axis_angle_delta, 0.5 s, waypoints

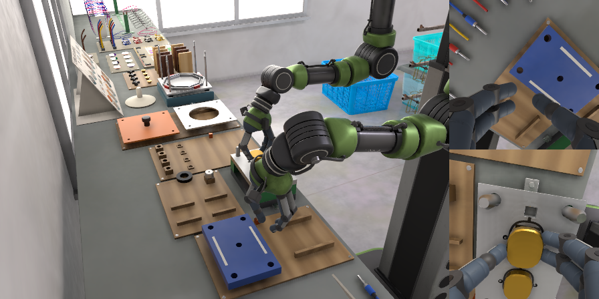R 465 -192 95, 0 0 -100, -97 -25 0, 36, tips 0 -27 145, 12 28 146, -12 25 147. L 597 169 166, 0 0 -100, 58 -82 0, 18, tips 0 18 145, 12 -17 146, -12 -17 146. Base. Camera 888 746 737, -28 -81 -52, -94 34 -3

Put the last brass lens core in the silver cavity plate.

right position: -0.2 0.1 -1.0; rotation: 0.09 0.57 -0.81 0.7; gripper: 2.2; thumb: 0.0 1.5 -0.4; index: 0.0 -1.1 -0.3; middle: 0.0 -1.2 -0.4
left position: 0.0 0.0 0.0; gripper: 1.9; thumb: 0.0 0.1 0.0; index: 0.0 0.0 0.0; middle: 0.0 0.0 0.0
base: 0.0 0.0 0.0
